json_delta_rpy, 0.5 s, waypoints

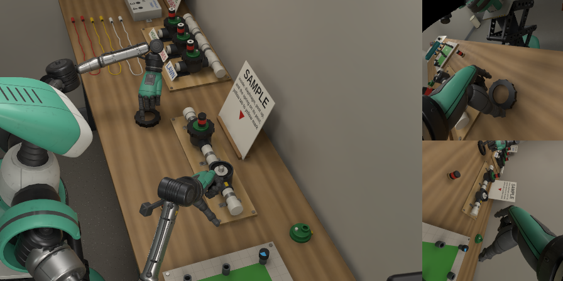R 521 -215 240, 55 -12 -83, 20 98 -1, 71, tips 15 -12 123, 15 105 124, 6 43 75, -10 40 66, -21 38 60. L 467 414 52, 0 0 -100, 45 89 0, 62, tips 15 5 125, 15 -99 126, 6 -43 74, -10 -41 66, -21 -39 60. Base. Camera 230 -1069 1317, 22 69 -69, 96 -28 3

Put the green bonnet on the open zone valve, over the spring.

{"right": {"position": {"x": 22.1, "y": 1.1, "z": -3.4}, "rotation": {"roll": 0.1, "pitch": 0.0, "yaw": 0.0}, "grip": 0.65, "thumb": {"thumb_x": 0.0, "thumb_y": 5.0, "thumb_z": 1.0}, "index": {"index_x": 0.0, "index_y": -8.0, "index_z": 1.0}, "middle": {"middle_x": 0.2, "middle_y": 0.6, "middle_z": 0.4}, "ring": {"ring_x": 0.1, "ring_y": 0.1, "ring_z": 0.4}, "little": {"little_x": 0.3, "little_y": 0.0, "little_z": -0.1}}, "left": {"position": {"x": 0.0, "y": -0.1, "z": 0.0}, "grip": 0.65, "thumb": {"thumb_x": 0.1, "thumb_y": 0.8, "thumb_z": 0.3}, "index": {"index_x": 0.2, "index_y": 0.2, "index_z": -0.8}, "middle": {"middle_x": 0.1, "middle_y": 0.1, "middle_z": -0.4}, "little": {"little_x": 0.2, "little_y": -0.1, "little_z": 0.5}}, "base": {"forward": 0.1, "left": -0.1, "turn_left": 0.0}}
